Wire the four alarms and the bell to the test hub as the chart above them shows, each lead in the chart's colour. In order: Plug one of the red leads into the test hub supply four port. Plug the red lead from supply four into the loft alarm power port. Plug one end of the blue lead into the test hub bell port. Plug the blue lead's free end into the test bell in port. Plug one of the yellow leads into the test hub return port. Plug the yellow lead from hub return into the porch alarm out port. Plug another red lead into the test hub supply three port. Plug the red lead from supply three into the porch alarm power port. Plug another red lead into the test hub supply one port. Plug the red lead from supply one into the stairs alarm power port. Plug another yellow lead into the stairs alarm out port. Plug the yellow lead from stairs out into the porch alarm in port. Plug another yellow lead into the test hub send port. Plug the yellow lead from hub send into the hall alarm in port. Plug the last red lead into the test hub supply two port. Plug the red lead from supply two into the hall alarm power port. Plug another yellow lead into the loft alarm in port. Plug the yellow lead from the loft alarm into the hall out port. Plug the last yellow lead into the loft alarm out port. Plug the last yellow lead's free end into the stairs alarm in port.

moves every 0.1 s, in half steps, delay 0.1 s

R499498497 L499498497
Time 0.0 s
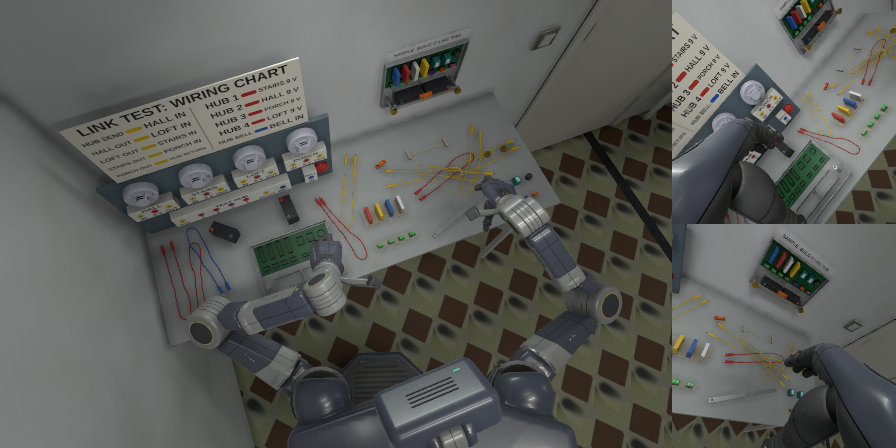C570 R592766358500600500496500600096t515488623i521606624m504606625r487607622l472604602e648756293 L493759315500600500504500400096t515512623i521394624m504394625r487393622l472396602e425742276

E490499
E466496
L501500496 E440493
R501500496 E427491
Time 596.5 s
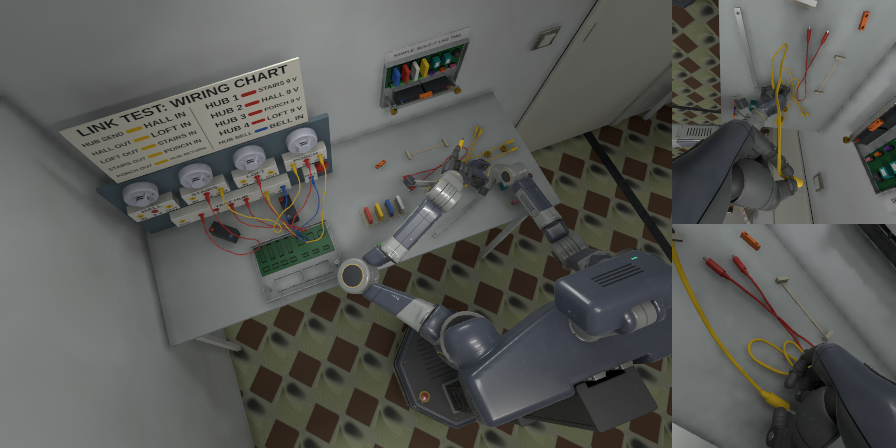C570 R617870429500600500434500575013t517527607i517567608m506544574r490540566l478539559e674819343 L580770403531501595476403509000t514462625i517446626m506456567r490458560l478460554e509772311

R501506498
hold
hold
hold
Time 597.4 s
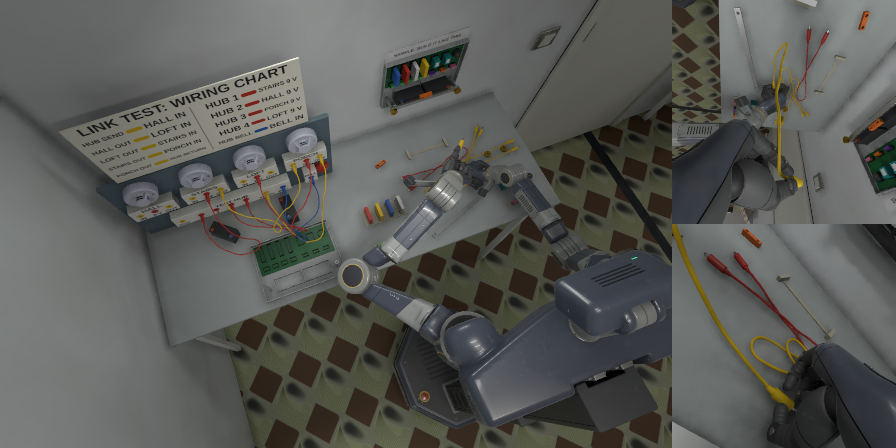C570 R617871430500600501434499575007t518531607i518562608m506544574r490540566l478539559e674820343 L580770403531501595476403509000t514462625i517446626m506456567r490458560l478460554e509772311

Rt500502500i501494500
Rt500503500i501494500
Rt499504499i500494499
Rt500503497i501496497m500500499r500500499
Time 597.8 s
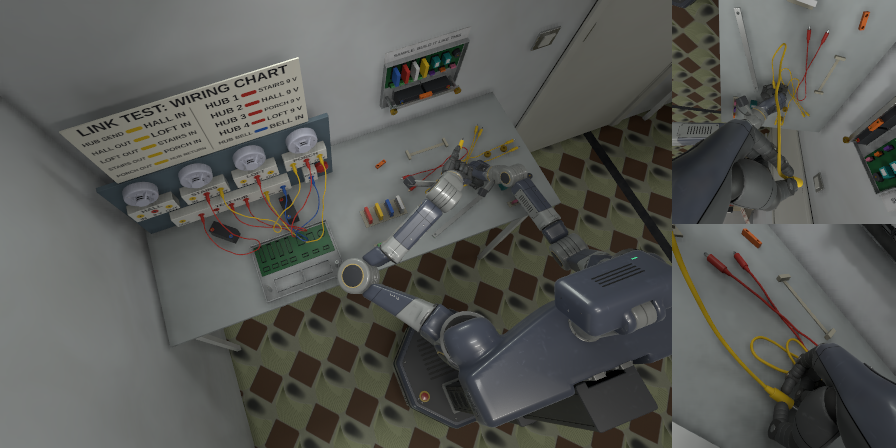C570 R617871430500600501434499575002t518533607i519556609m506544574r490540566l478539559e674820343 L580770403531501595476403509000t514462625i517446626m506456567r490458560l478460554e509772311

Rt501508495i502492494m500500497r500500497l501500497
Rt502513492i503489491
Rt501512494m500500497r500500497
R501496498t501513493i502487492m500500497r500500497l501501498
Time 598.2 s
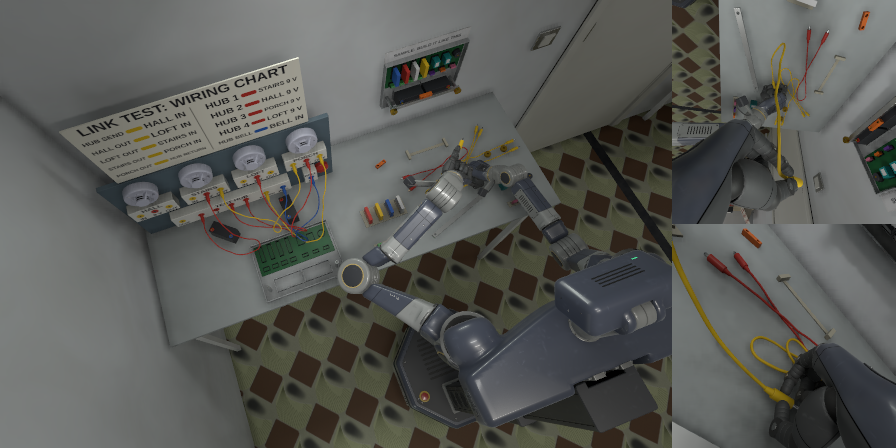C570 R617871430500600501434499575000t518535605i519555608m506544571r490540563l479539557e674820343 L580770403531501595476403509000t514462625i517446626m506456567r490458560l478460554e509772311

R501490498t501513494m500500497l501501498
R500478496m500500497r500500497l500500498
R498464495m500500497r500501497l500500498
R494446493e508492512 L499504497
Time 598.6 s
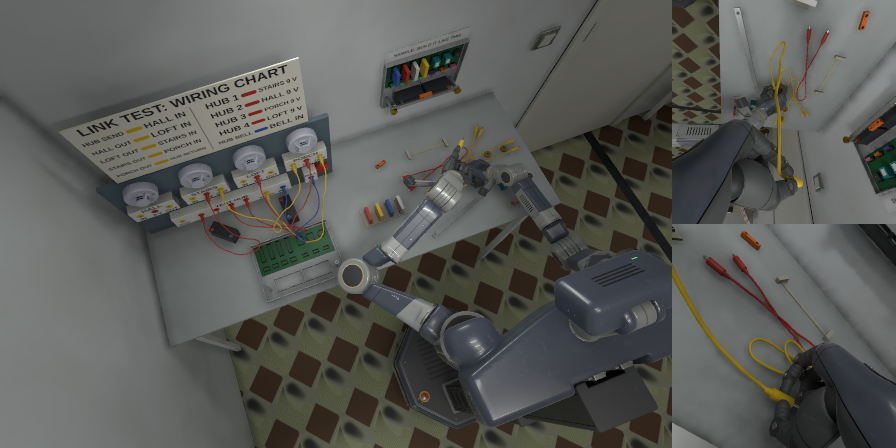C570 R617868429500600501434499575000t518535606i521555608m506544567r490540560l479540555e674820343 L580770403531501595476403509000t514462625i517446626m506456567r490458560l478460554e509772311

R493430491m500500497r500501497l500501498 L497514497
R492416493 L493528495
R489406494 L489546494
R488400493t502512494m500501498r500501499l500501498 L483556494
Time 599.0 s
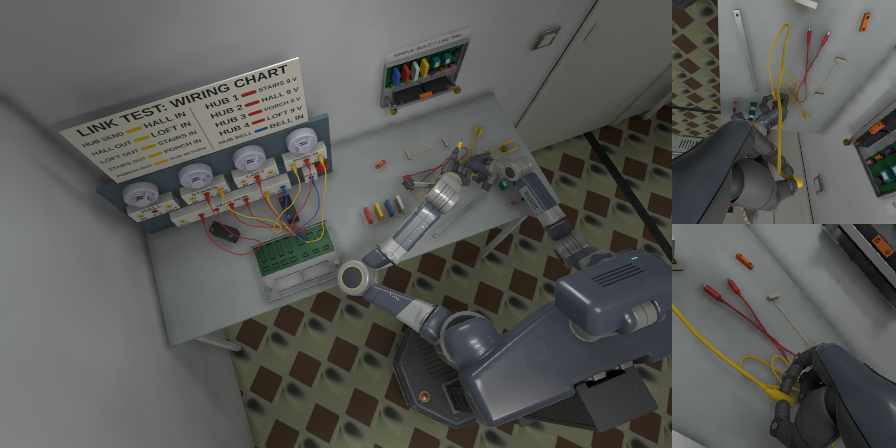C570 R615852428500600501434499575000t518535606i521555608m506544564r490541557l478541552e676817347 L579775403531501595476403509000t514462625i517446626m506456567r490458560l478460554e508777308

R488396493 L475558493500498500500
R487394495 L459548491500492500500
R487394495i501487491r500501499 L437532487500486500500e484520453
R485396494 L417518482500480500500e478512445
